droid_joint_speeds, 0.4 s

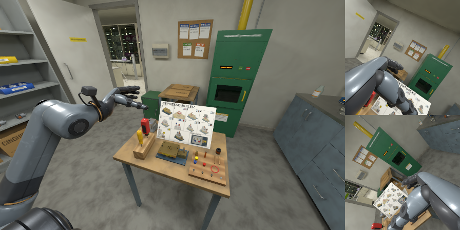R joints 12 41 45 128 -92 90 -93, 418 -248 1306, 29 94 -17, 89 -33 -33, 96, tips 17 -13 122, 29 106 124, 6 107 125, -18 107 121. L joints -17 47 55 140 -115 57 -99, 449 330 1294, 78 -56 -28, -62 -76 -21, 96, tips 17 13 122, 29 -106 124, 6 -107 125, -18 -107 121. Torso joints 692. Base. Head 26 31. Camera 131 37 1469, 77 37 -52, 43 -90 0

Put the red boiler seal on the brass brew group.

[0.00, 0.00, 0.00, 0.00, 0.00, 0.00, 0.00, 0.00, 0.000, 0.000, 0.000, 0.000, 0.000, 0.000, 0.000, 0.000, 0.000, 0.000, 0.000, 0.000, 0.00, 0.00, 0.01, 0.01, 0.00, 0.01, 0.01, 0.00, 0.000, 0.000, 0.000, 0.000, 0.000, 0.000, 0.000, 0.000, 0.000, 0.000, 0.000, 0.000, 0.000, 0.000, 0.000, 0.475, 0.00, 0.00]
